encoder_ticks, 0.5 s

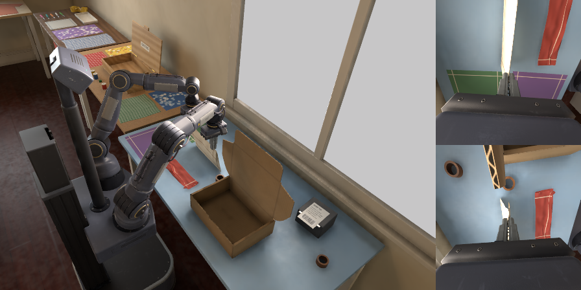R joints -14 26 7 77 -22 84 117, 492 -142 156, 0 0 -100, -100 4 0, 2. L joints -24 35 8 69 -22 86 -58, 500 45 157, 0 0 -100, -100 4 0, 2. Torso joints 344. Base. Camera -163 -1043 1070, 47 62 -63, 81 -58 3
1891,2349,2133,2929,1796,3002,3377,2,1775,2452,2136,2839,1800,3026,1389,2,344,0,0,2048

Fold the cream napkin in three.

1872,2279,2138,3002,1807,3008,3402,3,1758,2382,2146,2921,1810,3024,1422,3,344,0,0,2048
